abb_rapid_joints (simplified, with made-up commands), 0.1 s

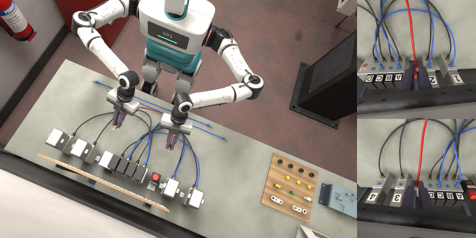R joints 112 14 -101 82 -96 81 -102, 599 -51 204, 48 -8 -87, 16 99 0, 12. L joints 112 40 -101 96 -99 79 -115, 597 211 202, 48 7 -88, -14 99 0, 12. Torso joints 379. Base. Camera 826 212 1241, -33 -1 -94, -37 92 12
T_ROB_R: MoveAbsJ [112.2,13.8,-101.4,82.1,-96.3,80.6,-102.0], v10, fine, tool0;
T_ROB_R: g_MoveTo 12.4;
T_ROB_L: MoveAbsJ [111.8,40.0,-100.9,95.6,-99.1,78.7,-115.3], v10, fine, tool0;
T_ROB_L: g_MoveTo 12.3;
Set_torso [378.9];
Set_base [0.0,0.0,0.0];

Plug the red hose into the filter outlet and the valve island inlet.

T_ROB_R: MoveAbsJ [107.0,13.0,-103.0,78.6,-99.8,74.0,-107.9], v300, fine, tool0;
T_ROB_R: g_MoveTo 0.4;
T_ROB_L: MoveAbsJ [106.5,39.0,-102.3,91.3,-101.7,71.2,-121.1], v300, fine, tool0;
T_ROB_L: g_MoveTo 0.4;
Set_base [0.1,0.0,0.0];
